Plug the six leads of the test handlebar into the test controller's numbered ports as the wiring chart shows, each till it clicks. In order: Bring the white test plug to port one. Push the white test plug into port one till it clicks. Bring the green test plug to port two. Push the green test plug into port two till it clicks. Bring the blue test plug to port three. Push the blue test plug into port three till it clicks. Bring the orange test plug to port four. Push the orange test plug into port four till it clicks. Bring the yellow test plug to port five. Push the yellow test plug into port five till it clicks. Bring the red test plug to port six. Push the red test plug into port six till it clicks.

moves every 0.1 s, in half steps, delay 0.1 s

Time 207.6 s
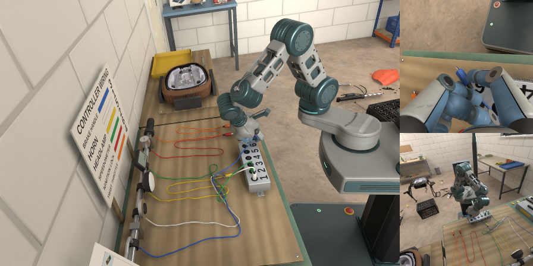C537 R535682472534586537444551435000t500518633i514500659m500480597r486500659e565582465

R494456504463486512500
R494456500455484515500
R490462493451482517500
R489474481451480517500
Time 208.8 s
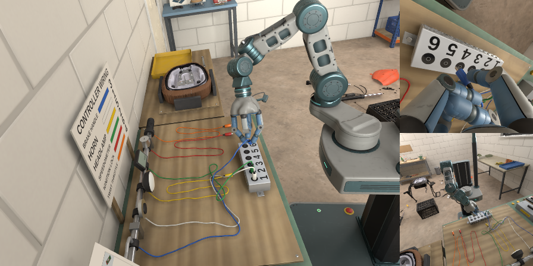C537 R528671453503586449478451416000t500518633i514500659m500480597r486500659e583579493

R492514463449482517500
R494522470449482517500
R496528474451482517500
R497530480459486513500
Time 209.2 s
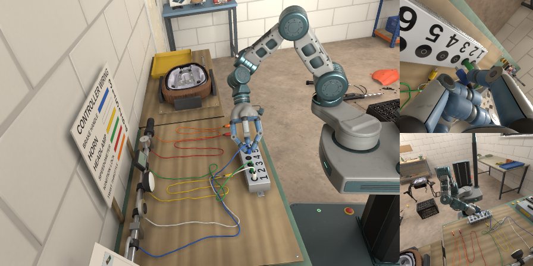C537 R527674446503566425494426434000t500518633i514500659m500480597r486500659e574585499

R499528484471490510500
R501522488484496505500
R500514494494498502500
hold
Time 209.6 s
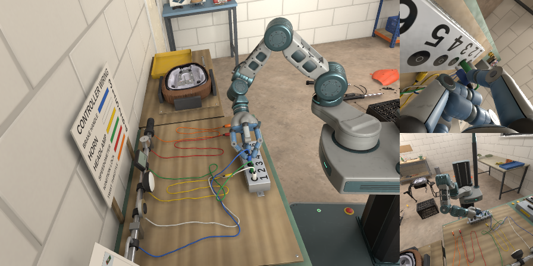C537 R527679443504552415502415448000t500518633i514500659m500480597r486500659e563595505

hold
hold
R502504498498500500500
R502506498496500500500
R502508498
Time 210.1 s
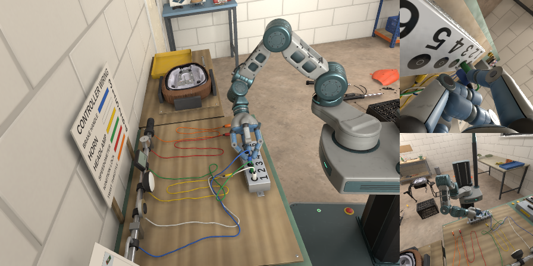C537 R527679442504551414502414449000t500518633i514500659m500480597r486500659e563596505

R502508500
R502508500
R500508500
R500508500
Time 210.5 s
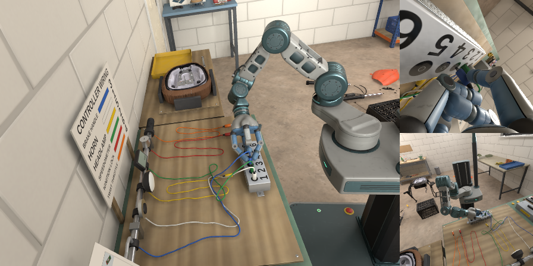C537 R527681443504551414503414449000t500518633i514500659m500480597r486500659e562597505

R500508500
R500510500
R500512498
hold
